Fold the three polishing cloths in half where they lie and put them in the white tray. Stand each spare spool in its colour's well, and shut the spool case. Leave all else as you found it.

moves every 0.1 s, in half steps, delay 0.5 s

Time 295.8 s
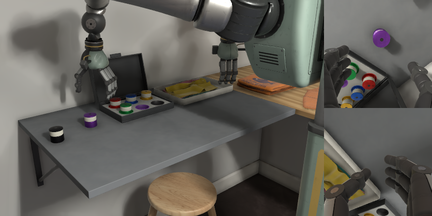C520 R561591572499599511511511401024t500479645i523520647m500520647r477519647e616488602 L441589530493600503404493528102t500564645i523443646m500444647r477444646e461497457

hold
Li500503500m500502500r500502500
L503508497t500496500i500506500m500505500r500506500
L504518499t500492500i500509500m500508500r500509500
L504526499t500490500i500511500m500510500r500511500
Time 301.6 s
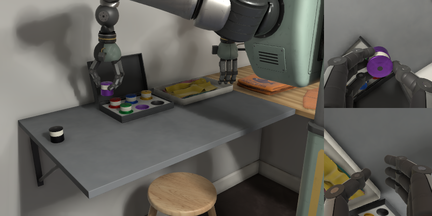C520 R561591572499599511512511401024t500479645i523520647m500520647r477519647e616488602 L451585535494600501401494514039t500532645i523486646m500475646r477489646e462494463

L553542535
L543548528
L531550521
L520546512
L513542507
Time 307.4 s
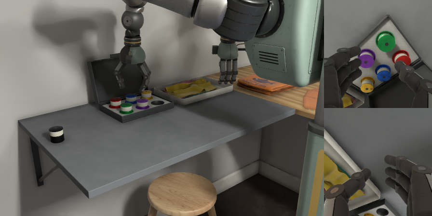C520 R561591572499599511512511401024t500479645i523520647m500520647r477519647e616488602 L470589547495600502401495514058t500539645i523462647m500463647r477463647e465493475

L431500430
L431504430
L434510433499500501500
L437514436
L441518440
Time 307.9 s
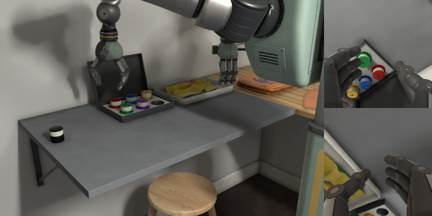C520 R561591572499599511511511401024t500479645i523520647m500520647r477519647e616488602 L454582531495600502401495514058t500539645i523462647m500463647r477463647e463491456

L443522443e500508486
L450528451e499508496
L456530456500500503500
L464536462
L474536470
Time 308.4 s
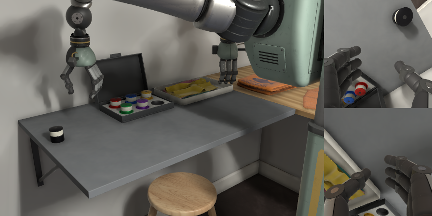C520 R561591572499599511511511401024t500479645i523520647m500520647r477519647e616488602 L433584511494600502401494515058t500539645i523462647m500463647r477463647e462496442

L484534480
L490530487e494520511
L496518493e494518514
hold
hold
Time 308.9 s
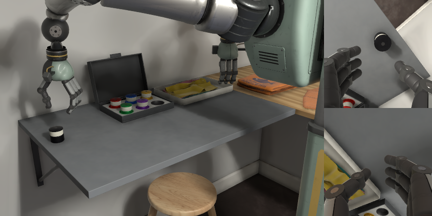C520 R561591572499599511512511401024t500479645i523520647m500520647r477519647e616488602 L419592498494600502401494515058t500539645i523462647m500463647r477463647e462500436

hold
hold
hold
L504508499
L504518499
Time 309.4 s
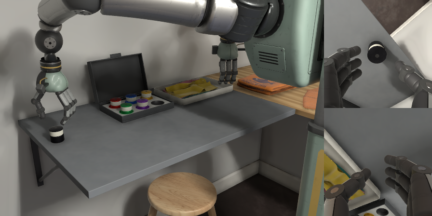C520 R561591572499599511512511401024t500479645i523520647m500520647r477519647e616488602 L415598495494600501401494515058t500539645i523462647m500463647r477463647e461504435

L503528500
L503532500
L503534500e494522517
L503534500
L504530499
L504520502
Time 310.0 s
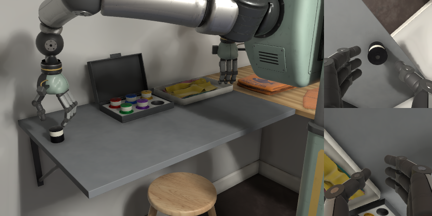C520 R561591572499599511511511401024t500479645i523520647m500520647r477519647e616488602 L415600495494600501401493515058t500539645i523462647m500463647r477463647e461505435

L504512499
hold
hold
L503498500
hold
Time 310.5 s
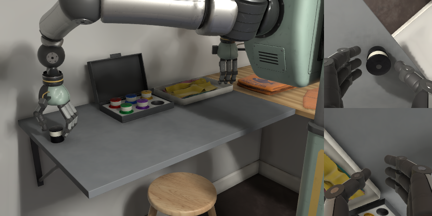C520 R561591572499599511512511401024t500479645i523520647m500520647r477519647e616488602 L415609495494600501401493515058t500539645i523462647m500463647r477463647e460509437

hold
Lt500496500i500504500m500504500r500504500
Lt500495500i500505500m500505500r500505500
Lt500495500i500505500m500505500r500505500
Lt500495500i500506500m500505500r500505500
Lt500495500i500506500m500505500r500505500
Lt500494500i500506500m500506500r500505500
Lt500494500i500506500m500506500r500505500
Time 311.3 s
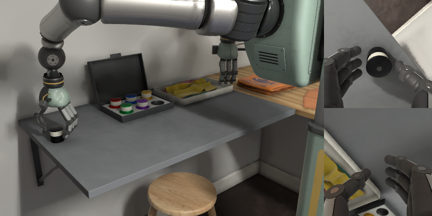C520 R561591572499599511512511401024t500479645i523520647m500520647r477519647e616488602 L415610495493600502401493515055t500538645i523464647m500465647r477465647e460510437

Lt500499500i500507500m500501500r500505500
Li500507500r500505500
Li500507499r500505500
Li500507499r500505500
Li500506500r500505500
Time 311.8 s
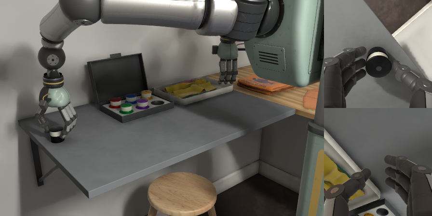C520 R561591572499599511512511401024t500479645i523520647m500520647r477519647e616488602 L415610495493600502401493515042t500531645i523472647m500471647r477472647e460510437

Li500505500r500505500
Li500500499r500506500
Lr500506500
Li500499500r500503500
Lt500494498i500504499m500503499r500501499
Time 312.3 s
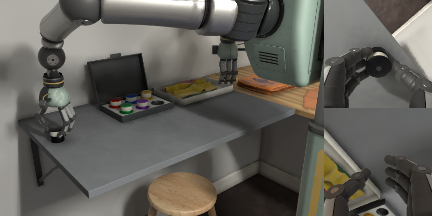C520 R561591572499599511512511401024t500479645i523520647m500520647r477519647e616488602 L415610495493600502401493515043t500531646i523481647m500471647r477479647e460510437

Lt500490498i500506499m500505499r500503498
Lt500492498i500505499m500504499
Lt500492498m500505499r500504498
Lt500492498
hold
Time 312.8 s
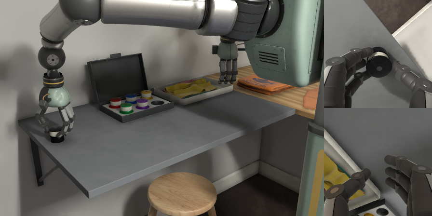C520 R561591572499599511512511401024t500479645i523520647m500520647r477519647e616488602 L415610495493600502401493515043t500532646i523483647m500472647r477484647e460510437

Lt500492498i500504499
L504492499t500491498
L506480500i500505499r500505499
L507468504m500506499
L511460506
L518452510t500490498
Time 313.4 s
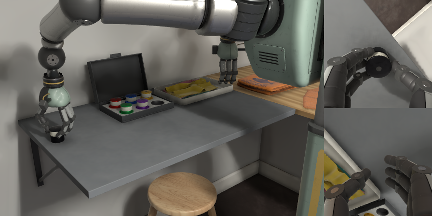C520 R561591572499599511512511401024t500479645i523520647m500520647r477519647e616488602 L415610495493600502401493515040t500530645i523484647m500472647r477484646e460510437

L525450518i500505498
L533452526r500505498
L540454534t500489497m500506498
L548454542i500505498
L555460547
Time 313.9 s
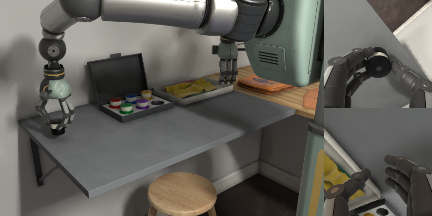C520 R561591572499599511512511401024t500479645i523520647m500520647r477519647e616488602 L417603496493600502401493515040t500530645i523485647m500472647r477484647e460508436

L562464551e500466547
L565470554499500499500e501464554
L568474557e503464558
L571480560e506462561
L573482563e507468568
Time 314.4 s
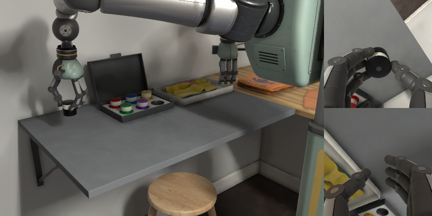C520 R561591572499599511511511401024t500479645i523520647m500520647r477519647e616488602 L427590505493600502401493515040t500530645i523485646m500472646r477484646e461504437

L576486563e507478571
L576492566e508484575
L576498566e515478580
L579502566500500497500e522472584
L575502564
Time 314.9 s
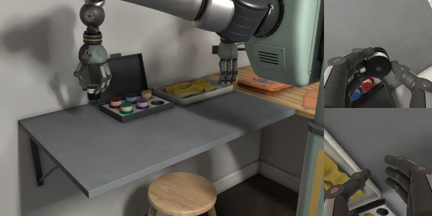C520 R561591572499599511512511401024t500479645i523520647m500520647r477519647e616488602 L444582521493600501401493515040t500530645i523485646m500472646r477484646e462494448

L573506563
L571514560
L566518558500500500500
L564520555e528508579
L561526552e529510574
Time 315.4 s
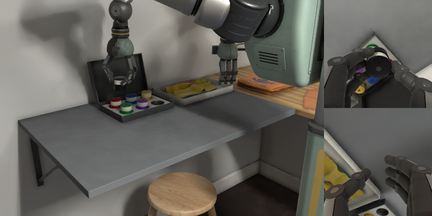C520 R561591572499599511512511401024t500479645i523520647m500520647r477519647e616488602 L464581539494600500401494514040t500530645i523485646m500472646r477484646e465488466

L557530548
L548534542
L543538536
L533540529
L525540520
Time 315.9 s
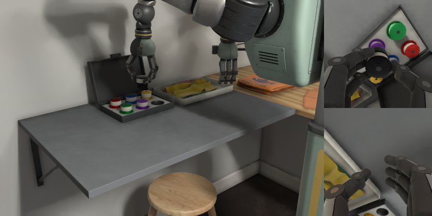C520 R561591572499599511512511401024t500479645i523520647m500520647r477519647e616488602 L482585556494600500401494514040t500530645i523485646m500472646r477484646e471488485

L515538513
L508534506
L504526502
hold
hold
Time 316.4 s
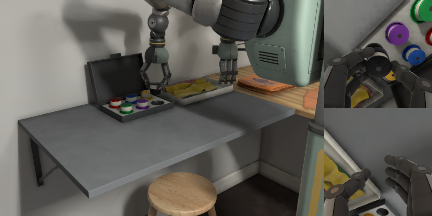C520 R561591572499599511512511401024t500479645i523520647m500520647r477519647e616488602 L492594566494600500401494514040t500530645i523485646m500472646r477484646e477493500

hold
L503504497
L503506497i500506498
L503510497
L503510497
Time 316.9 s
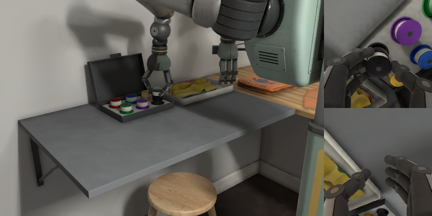C520 R561591572499599511512511401024t500479645i523520647m500520647r477519647e616488602 L494602568494600500401494514040t500530645i523485646m500472646r477484646e478498503

L501512499
L501512499
L501512499
L501512499
L501514499
L503514497
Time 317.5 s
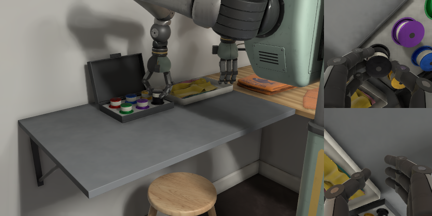C520 R561591572499599511512511401024t500479645i523520647m500520647r477519647e616488602 L494603568494600500401494514040t500530645i523485646m500472646r477484646e478499504

L503512497
L501508499
hold
hold
hold
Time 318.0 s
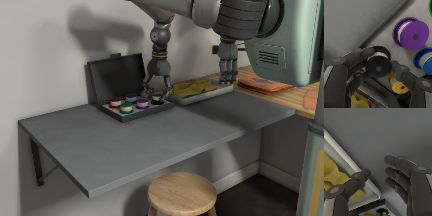C520 R561591572499599511511511401024t500479645i523520647m500520647r477519647e616488602 L494607568494600500401494515040t500530645i523485646m500472646r477484646e478501504

Lt500495499i500503499m500503500r500503499
Lt500499500i500501500m500501500r500501500
Lt500501500i500499500m500499500r500499500
hold
Lt500501500i500498500m500499500r500499500
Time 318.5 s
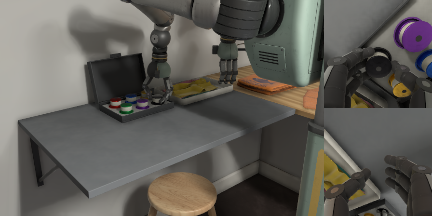C520 R561591572499599511512511401024t500479645i523520647m500520647r477519647e616488602 L494609568494600500401494515039t500530645i523485646m500472646r477484646e478502505

Lm500498500r500498500
Lt500505500i500494500m500495500r500494500
Lt500509500i500486500m500492500r500486500
Lt500510500i500481500m500490500r500482500
Lt500507500m500493500
Lt500503500m500497500
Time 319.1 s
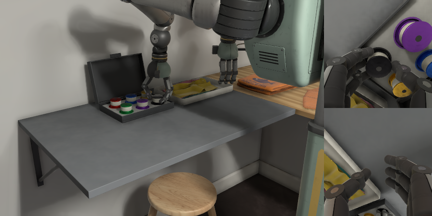C520 R561591572499599511512511401024t500479645i523520647m500520647r477519647e616488602 L494609568494600500401494515043t500532645i523484647m500471647r477483647e478502505

Lt500499500i500494500m500501500
Li500496500
Lt500498500m500502500
Li500497500
Li500498500r500498500
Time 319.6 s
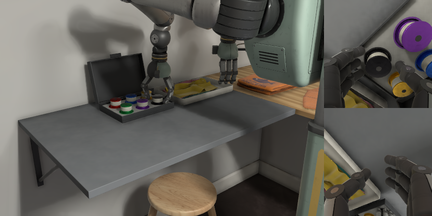C520 R561591572499599511512511401024t500479645i523520647m500520647r477519647e616488602 L494608568494600500401494514060t500540645i523470647m500462647r477468647e478502505

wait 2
Li500500501
hold
Lr500498500
L503502497500500500500i500501500r500499500
Lr500501500
L501496499r500501500e507494507
L501482499
L501466499
L499456499
L496446498503496500500
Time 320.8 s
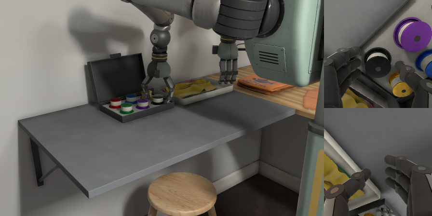C520 R561591572499599511512511401024t500479645i523520647m500520647r477519647e616488602 L494608568494600500401494515059t500540645i523462647m500463647r477462647e478502505

L493440498506486500500
L487436498508478500500
L483430500510476502500
L477426502511474503500e496466473
L470424506513472502500e499466473
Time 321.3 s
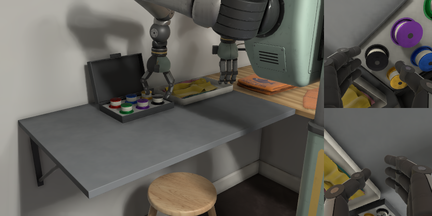C520 R561591572499599511511511401024t500479645i523520647m500520647r477519647e616488602 L494602568494600501401494514059t500540645i523463647m500463647r477463647e478498503

L463428508513472502500e501468475
L456430512513470502500e508460479
L450436517513470502500e509466486
L446444521513472502500e506482494
L440454527513472502500e506492503
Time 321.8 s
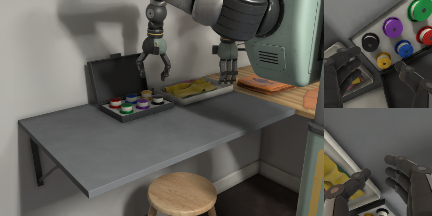C520 R561591572499599511512511401024t500479645i523520647m500520647r477519647e616488602 L489583568492599508400493495059t500540645i523463647m500463647r477463647e475489495

L441466531513474502500
L443474535513474502500
L448486535511476503500
L452494534510480502500
L460500533510482502500
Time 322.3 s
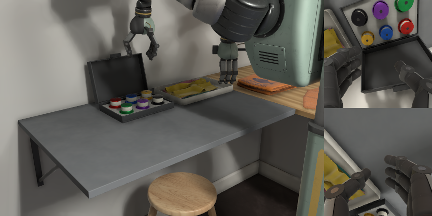C520 R561591572499599511511511401024t500479645i523520647m500520647r477519647e616488602 L476565573488598517406494467059t500540645i523463647m500463647r477463647e476480487

L467504529508484503500
L475506523507486502500
L484504515
L494502506501496501500
hold
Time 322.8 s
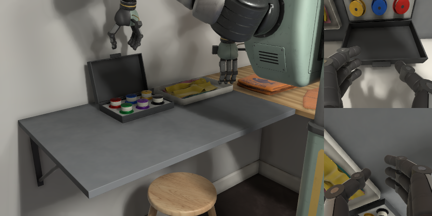C520 R561591572499599511512511401024t500479645i523520647m500520647r477519647e616488602 L460558582482595524416498446059t500540645i523463647m500463647r477463647e477481491

hold
hold
hold
hold
L506502497
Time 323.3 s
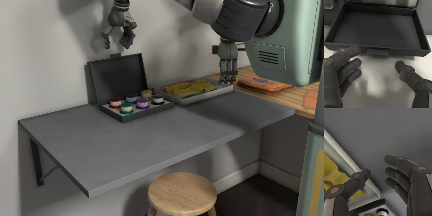C520 R561591572499599511512511401024t500479645i523520647m500520647r477519647e616488602 L453559588479594527422500437059t500540645i523463647m500463647r477463647e478484495

hold
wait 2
Lt500501500i500497501m500498500r500497501
Lt500510502i500485501m500490502r500485501
Lt500521503i500458496m500476502r500458496
L503500497t500531500i500452491m500470500r500448488
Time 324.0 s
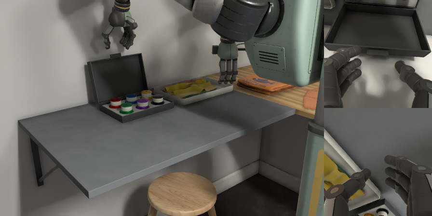C520 R561591572499599511512511401024t500479645i523520647m500520647r477519647e616488602 L454559588478594527422500437059t500540645i523463647m500463647r477463647e478484495

Lt500527498i500454482m500474498r500458486
Li500476487r500475486
Lt500509498i500485489r500487490
Lr500495495
Lr500493494
L503502497t500497500i500499499m500504500r500495496
L501504499t500493500m500507500
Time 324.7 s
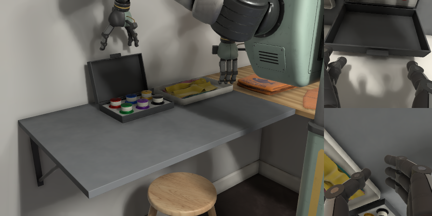C520 R561591572499599511512511401024t500479645i523520647m500520647r477519647e616488602 L454559588478594527422500437117t500566647i523412640m500432648r477411639e478484495

L503508500t500491500m500510500
L503508500t500490499m500510499
L503508500t500491499m500510499
L500508500t500493499m500510499
L500510500t500494500m500510500
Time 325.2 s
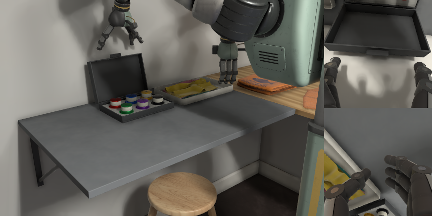C520 R561591572499599511512511401024t500479645i523520647m500520647r477519647e616488602 L454559588478594527422500437126t500574645i523397629m500427647r477399630e478484494

L501510501t500494500m500511500
L501510501t500493500m500511501
L500512500t500492499m500511500
L501512499t500491500m500505500
L501512499t500491500m500505500
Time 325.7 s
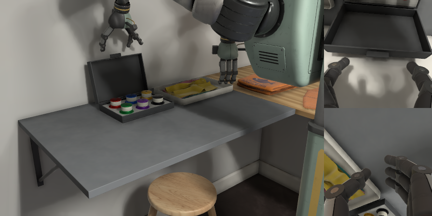C520 R561591572499599511512511401024t500479645i523520647m500520647r477519647e616488602 L454561588478594526422500437102t500561645i523398629m500442646r477398629e477485495

L501510501t500491500
L501510501t500499500m500501500
L500510500t500499500i500501501m500507499r500501500
L500510500t500502500i500499500m500501500r500500499
L500510500t500498500r500499499
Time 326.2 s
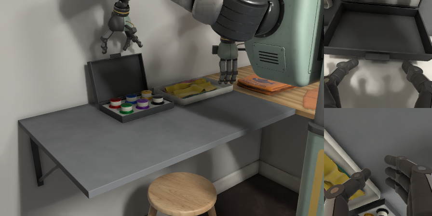C520 R561591572499599511512511401024t500479645i523520647m500520647r477519647e616488602 L453564589478594527422500437075t500551645i523398629m500458647r477398629e477486496

L503508500t500495500e508504514
L503508500
L503506500t500499500m500501500
Lt500496499i500501500m500507499r500502502
Lt500498500i500499499m500499500r500500501
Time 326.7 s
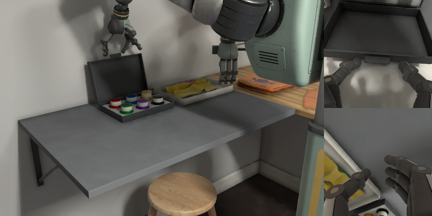C520 R561591572499599511512511401024t500479645i523520647m500520647r477519647e616488602 L452567590478594526422500437065t500546645i523397629m500463646r477399630e477488497

L503502497i500497497
Li500497497
Li500496497
Lt500497500i500497498m500504500
L504500499t500495500m500505500
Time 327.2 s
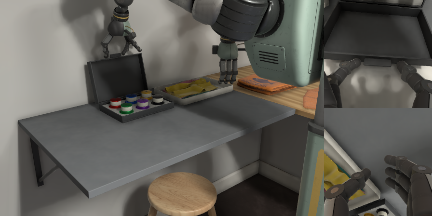C520 R561591572499599511512511401024t500479645i523520647m500520647r477519647e616488602 L452568590478594526422500437061t500542645i523399631m500464646r477397629e477488497

Lm500505500
Lt500495500m500505500
L503502500t500495500m500505500
Lt500495500m500505500
Lt500495500m500501500
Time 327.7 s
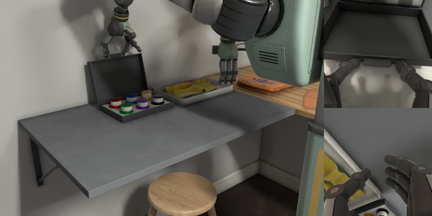C520 R561591572499599511512511401024t500479645i523520647m500520647r477519647e616488602 L452569590478594527422500437061t500540645i523398630m500462647r477398630e477488497

Lt500499500m500501500
Lt500496499i500500499m500508498r500500499
Lt500492498i500503502m500515496r500503503
Lt500489497i500506505m500518495r500506505
Li500506505m500517496r500507505
